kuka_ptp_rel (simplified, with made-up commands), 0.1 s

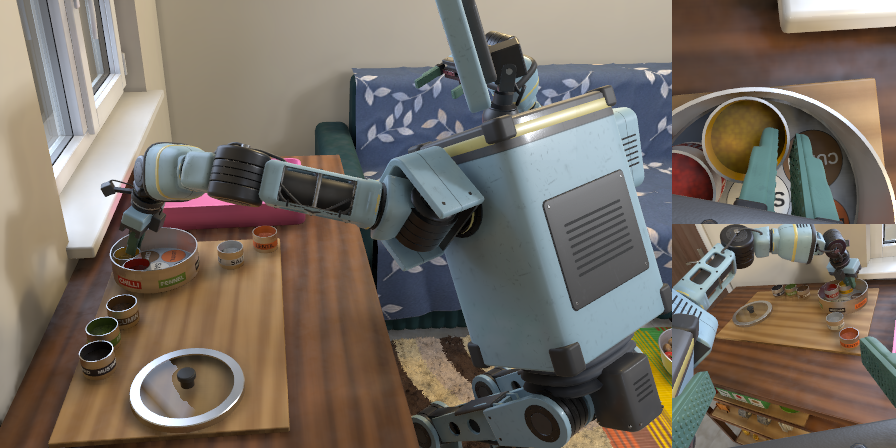R joints 99 36 -23 127 -70 70 5, 365 -60 1196, 1 95 -30, 100 -3 -6, 110. L joints -31 126 35 65 -77 53 46, 623 601 881, 30 24 -92, 65 -76 1, 11. Torso joints 354. Base. Camera -640 995 1625, 70 -53 -48, -60 -80 1

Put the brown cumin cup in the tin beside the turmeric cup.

R: PTP_REL {A1 -0.02, A2 0.04, A3 0.06, A4 0.06, A5 0.04, A6 -0.01, A7 0.02}
L: PTP_REL {A1 1.19, A2 -0.05, A3 -0.14, A4 0.21, A5 0.09, A6 0.95, A7 -0.21}
L: GRIP(19.2)
